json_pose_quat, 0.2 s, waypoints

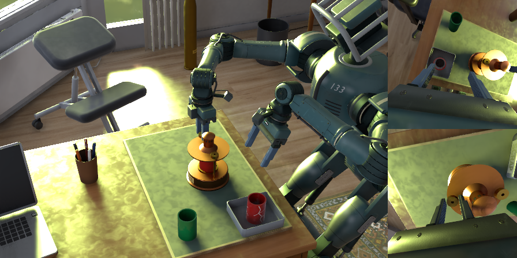R 501 -100 897, 0 1 -100, -8 100 1, 30. L 429 156 988, 36 -6 -93, 9 -99 10, 80. Base. Camera 1007 1242 1973, -27 -76 -59, -94 34 0
{"right": {"position": [0.501, -0.100, 0.897], "rotation": [0.000, 0.039, -0.999, -0.003], "gripper": 0.030}, "left": {"position": [0.429, 0.156, 0.988], "rotation": [0.039, 0.981, 0.053, 0.184], "gripper": 0.080}, "base": [0.000, 0.000, 0.000]}

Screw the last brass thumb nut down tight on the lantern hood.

{"right": {"position": [0.501, -0.099, 0.897], "rotation": [-0.002, 0.215, -0.977, -0.003], "gripper": 0.019}}
